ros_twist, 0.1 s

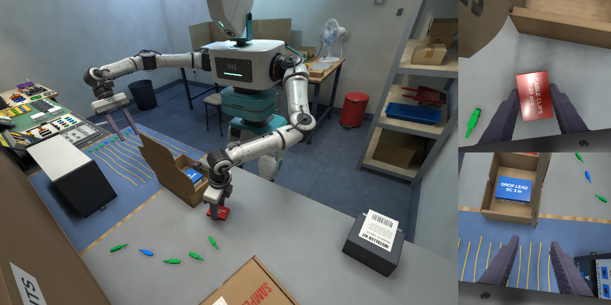R 606 -221 230, 7 50 -86, 100 -8 3, 52. L 586 220 17, 4 -17 -98, -96 -27 0, 49. Base. Camera 900 611 660, -58 -54 -60, -62 78 -11

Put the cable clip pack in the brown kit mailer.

right_twist: {linear: {x: 0.000, y: 0.000, z: 0.000}, angular: {x: 0.00, y: 0.00, z: 0.00}}
right_gripper: {position: 0.052}
left_twist: {linear: {x: 0.005, y: -0.003, z: 0.178}, angular: {x: 0.00, y: 0.00, z: 0.00}}
left_gripper: {position: 0.045}
cmd_vel: {linear: {x: 0.000, y: 0.000}, angular: {z: 0.00}}
